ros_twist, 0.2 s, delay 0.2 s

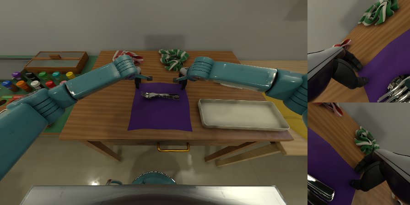R 601 -152 839, 3 0 -100, 100 1 3, 28, tips 15 25 124, 21 68 125, 4 68 125. L 606 85 840, 3 0 -100, -100 -1 -3, 28, tips 15 -25 124, 21 -68 125, 4 -68 125. Base. Head 0 55. Camera 165 0 1291, 57 0 -82, 0 -100 0

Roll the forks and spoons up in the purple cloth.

right_twist: {linear: {x: 0.000, y: 0.001, z: -0.009}, angular: {x: 0.00, y: 0.00, z: 0.00}}
right_gripper: {position: 0.028}
right_thumb: {thumb_x: 0.000, thumb_y: 0.000, thumb_z: 0.000}
right_index: {index_x: 0.000, index_y: 0.000, index_z: 0.000}
right_middle: {middle_x: 0.000, middle_y: 0.000, middle_z: 0.000}
left_twist: {linear: {x: 0.000, y: 0.000, z: -0.007}, angular: {x: 0.00, y: 0.00, z: 0.00}}
left_gripper: {position: 0.028}
left_thumb: {thumb_x: 0.000, thumb_y: 0.000, thumb_z: 0.000}
left_index: {index_x: 0.000, index_y: 0.000, index_z: 0.000}
left_middle: {middle_x: 0.000, middle_y: 0.000, middle_z: 0.000}
cmd_vel: {linear: {x: 0.000, y: 0.000}, angular: {z: 0.00}}
head: {pan: 0.00, tilt: 0.00}
